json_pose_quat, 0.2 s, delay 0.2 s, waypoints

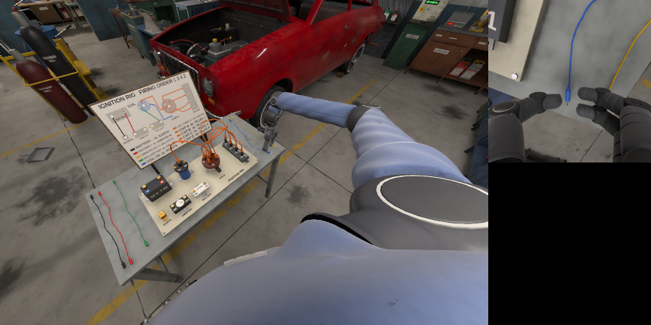R 774 -531 873, 0 0 -100, 62 -78 0, 23, tips 0 -24 158, 15 22 160, -15 22 160. Base. Camera 125 -42 1723, 55 -26 -79, -43 -90 0
{"arm": {"position": [0.774, -0.531, 0.873], "rotation": [0.002, -0.944, -0.329, 0.001], "gripper": 0.023, "thumb": [0.000, -0.024, 0.158], "index": [0.015, 0.022, 0.160], "middle": [-0.015, 0.022, 0.160]}, "base": [0.000, 0.000, 0.000]}

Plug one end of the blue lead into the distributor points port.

{"arm": {"position": [0.771, -0.529, 0.843], "rotation": [0.003, -0.944, -0.331, -0.001], "thumb": [0.000, -0.024, 0.159], "index": [0.015, 0.023, 0.160]}, "base": [0.000, 0.000, 0.001]}
